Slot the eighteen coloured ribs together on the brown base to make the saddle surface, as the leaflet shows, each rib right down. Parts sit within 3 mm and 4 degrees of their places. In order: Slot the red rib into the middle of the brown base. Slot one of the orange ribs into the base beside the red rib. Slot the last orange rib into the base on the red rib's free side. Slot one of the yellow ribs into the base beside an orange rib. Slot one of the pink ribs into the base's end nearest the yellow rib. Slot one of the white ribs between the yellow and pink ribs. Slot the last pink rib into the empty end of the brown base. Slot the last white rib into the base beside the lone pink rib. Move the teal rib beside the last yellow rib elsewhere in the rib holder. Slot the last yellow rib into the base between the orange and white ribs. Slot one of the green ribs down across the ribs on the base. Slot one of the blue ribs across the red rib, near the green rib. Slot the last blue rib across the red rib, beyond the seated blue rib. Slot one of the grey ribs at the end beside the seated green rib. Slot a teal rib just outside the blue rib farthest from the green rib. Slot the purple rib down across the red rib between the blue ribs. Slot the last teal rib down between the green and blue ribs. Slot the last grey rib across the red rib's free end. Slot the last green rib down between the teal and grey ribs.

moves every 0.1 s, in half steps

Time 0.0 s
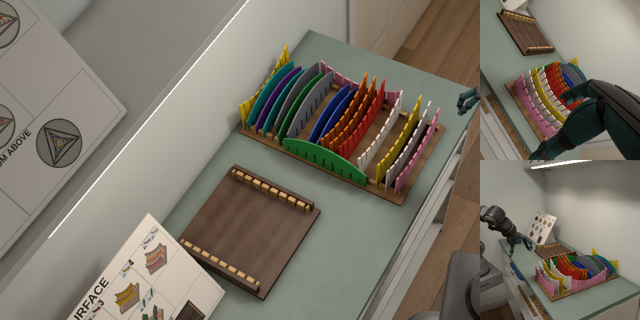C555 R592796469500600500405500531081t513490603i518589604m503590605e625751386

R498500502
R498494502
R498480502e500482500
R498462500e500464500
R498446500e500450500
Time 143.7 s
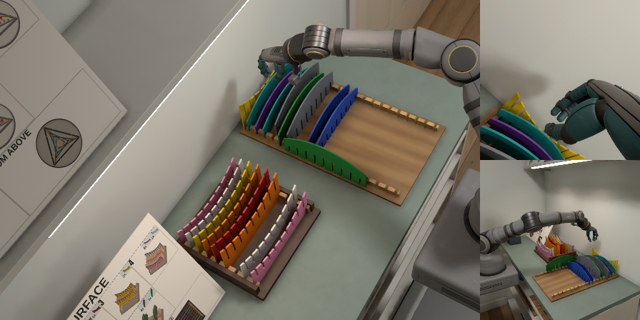C555 R477809524487599508418485555013t513526604i517552606m504552605e577763477

B500462500
B500475500
hold
hold
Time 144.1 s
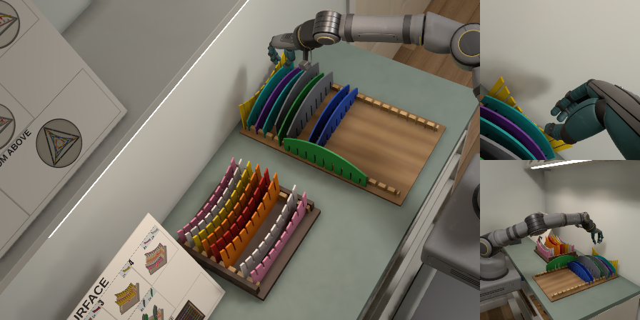C555 R482809532487599508418485555013t513526604i517552606m504552605e584763487

hold
hold
R502500502
hold
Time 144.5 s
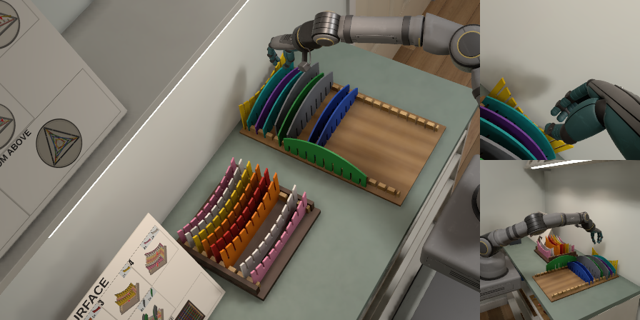C555 R482809531488599508418485555013t513526604i517552606m504552605e584763487

hold
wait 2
Re503510505
Re505524513
Re510540519
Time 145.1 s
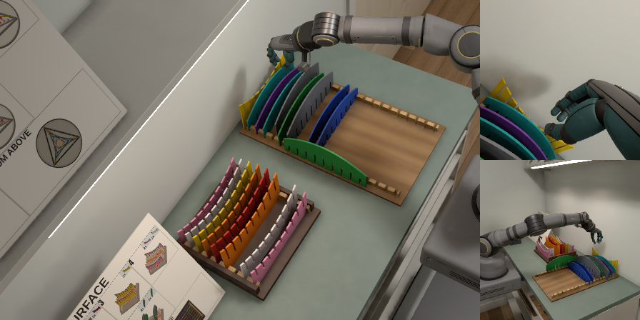C555 R482809531488599508418485555013t513526604i517552606m504552605e584764487

Re508548520
Re504546517
hold
hold
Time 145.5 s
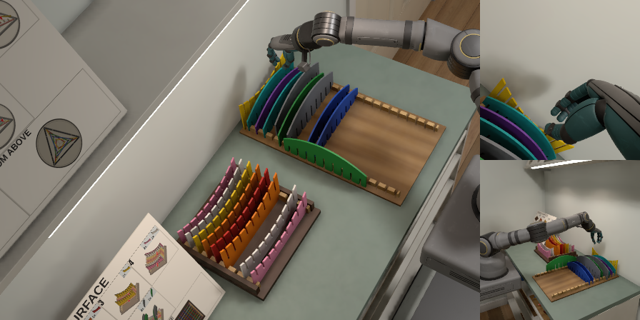C555 R482809531488599508418485555013t513526604i517552606m504552605e585772490

hold
hold
R495510505
R487524512
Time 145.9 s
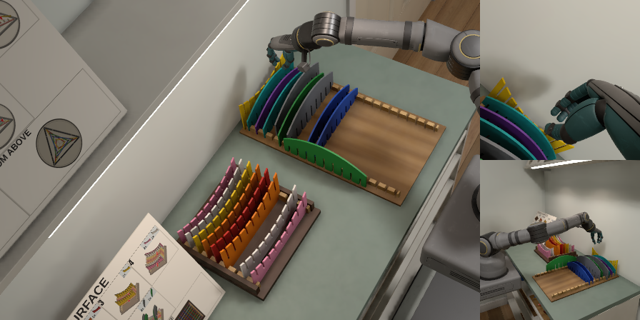C555 R481810531488599508418485555013t513526604i517552606m504552605e585772490

R477548521
R466568531
R461582536
R459582538
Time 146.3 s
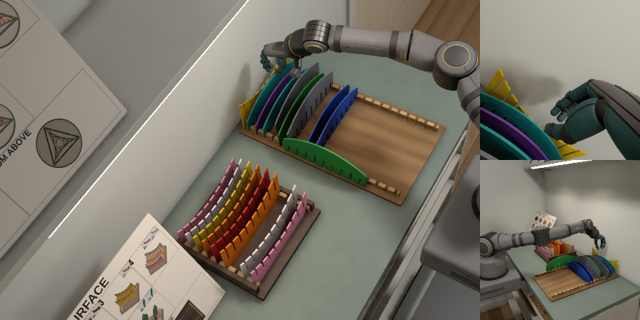C555 R476822537488599508418486555013t513526604i517552606m504552605e578778490

R469568530
R477548521
R489526512
hold
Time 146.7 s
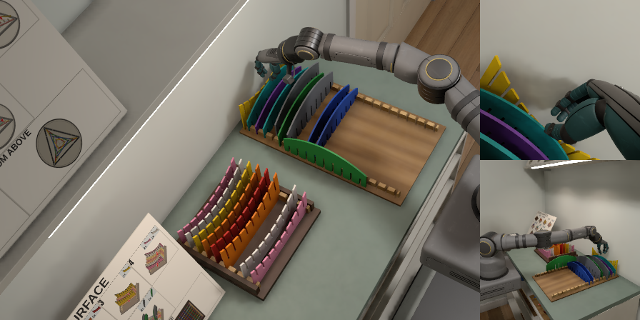C555 R472830540488599508418485555013t513526604i517552606m504552605e569785487

hold
hold
R500498500500498500500
hold
R500504500
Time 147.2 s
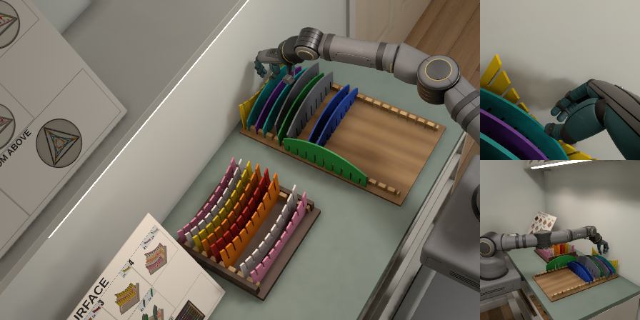C555 R472830540488599508417485554013t513526604i517552606m504552605e569785486

R500516500
R502528500e502518502
R500534500e502522500
R502532500
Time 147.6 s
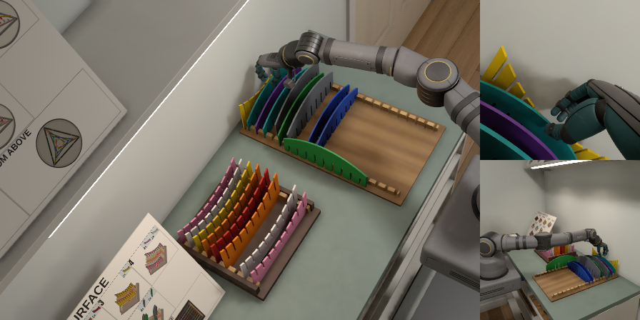C555 R472835540488599508417485554013t513526604i517552606m504552605e569788487

R500526500
R500518500
hold
hold
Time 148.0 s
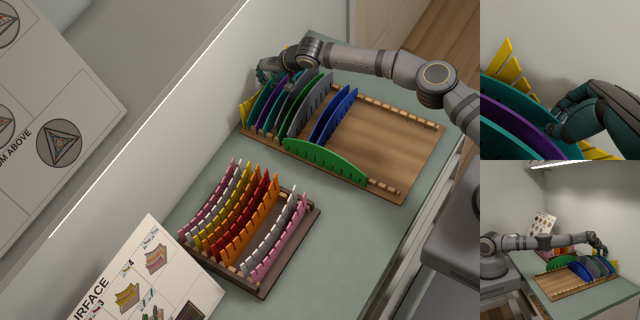C555 R472838540488599508417485554013t513526604i517552606m504552605e569790486

hold
Rt500504500i500494500m500495500
hold
Ri500494499m500495500
Rt499504500i500494499m500495500
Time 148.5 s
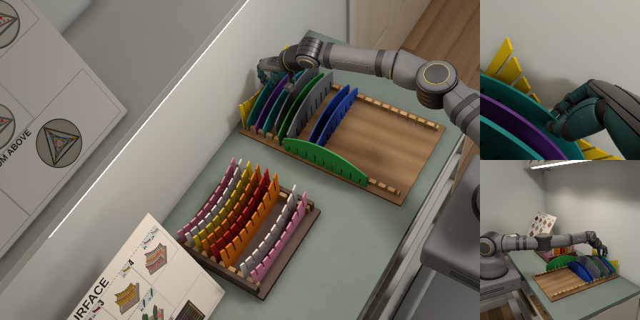C555 R472838540488599508417485554004t513530604i518546605m504547605e569790486

Ri500495500m500495500
Rt499500500i500499500m500500499
Rt501504498i500498498m500500499
Rt501509497i499495497m500499499
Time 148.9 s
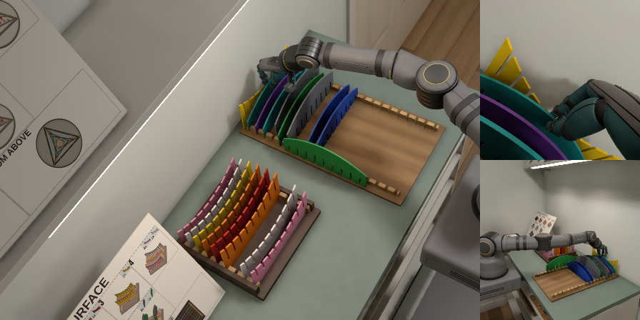C555 R472838540488599508417485554001t513531604i518544606m504545605e569790486

Rt501511496i499494496m500497499
Rt501509497
Rt501509497i500493497
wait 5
R502498500
hold
hold
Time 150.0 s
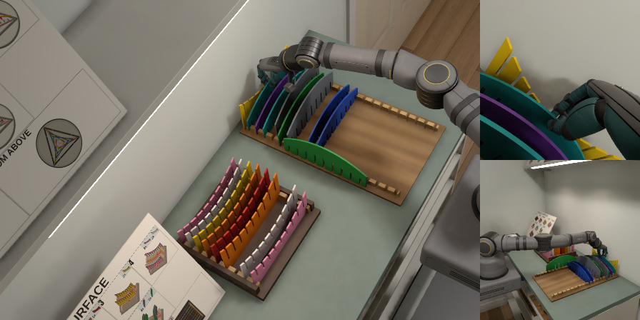C555 R472838540488599508417485554000t513532604i518544605m503545605e569789487

R500498500
hold
R500496498
R503482497
R507464497
R507440495m500496498
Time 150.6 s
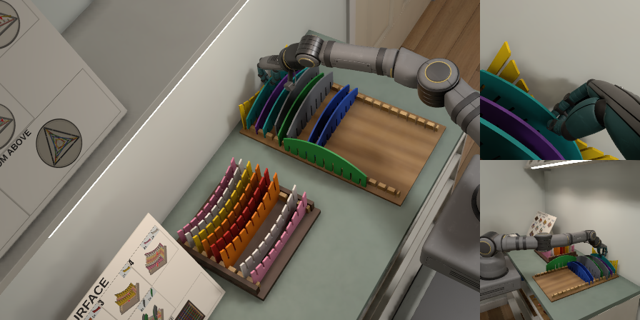C555 R472835540488599508417485554000t513532604i518544605m503545605e570788487

R507418495502500500500
R505394495502500502500
R507378495502500502500e509452498
R510372494e508452493
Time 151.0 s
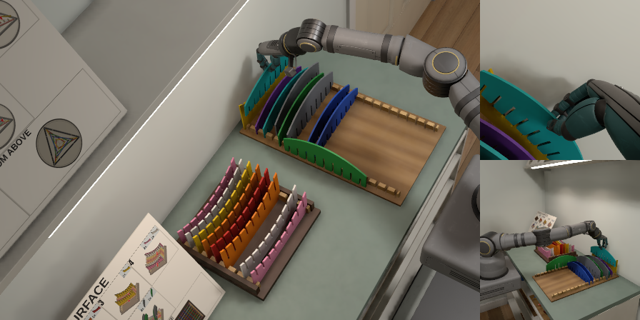C555 R473819539487599509417484554000t513532604i518544605m503545605e572780487

R519380490e517454496
R538402476
R562430460
R584462445498500498500
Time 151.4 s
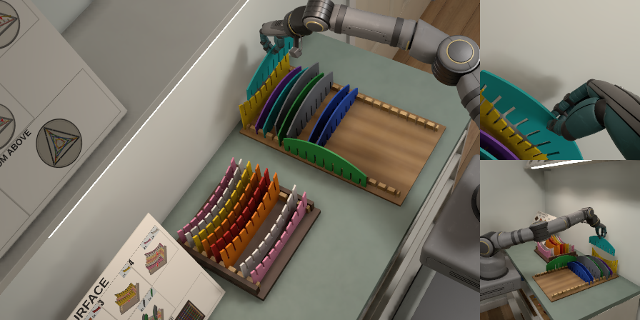C555 R479801536486599509418483554000t513532604i518544605m503545605e579771488

R601486434e628456514
R609502426497502495500e628462504
R613506423495502495500e626466493
R613506423495502495500e621470482
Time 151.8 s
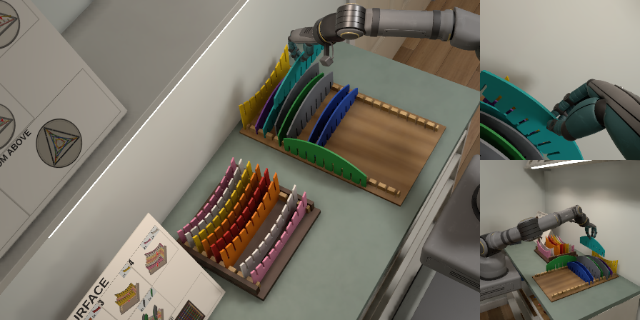C555 R497799524488599509418485555000t513532604i518544605m503545605e602764490

R613506425495500495500e614476474
R601508432495500495500e601484471
R589506440495500495500e585488470
R572510450e568494472
